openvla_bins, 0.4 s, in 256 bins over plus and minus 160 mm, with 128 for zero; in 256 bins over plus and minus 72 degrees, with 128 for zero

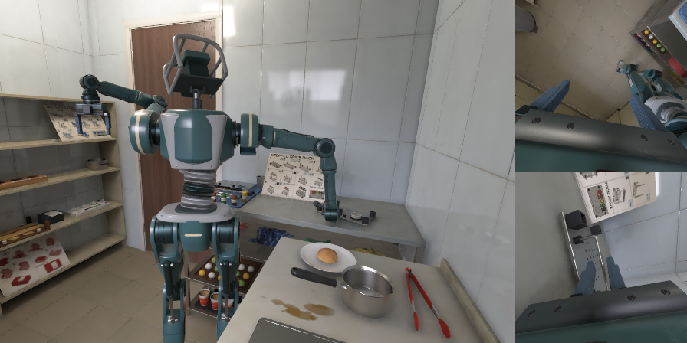R 404 189 1338, 34 -1 94, 17 -98 -7, 22. L -727 -178 1130, -3 98 22, 100 2 8, 110. Base. Camera 519, 3 -98 -22

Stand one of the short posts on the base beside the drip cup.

81 118 146 123 119 135 52 128 128 128 128 128 128 255 128 128 128
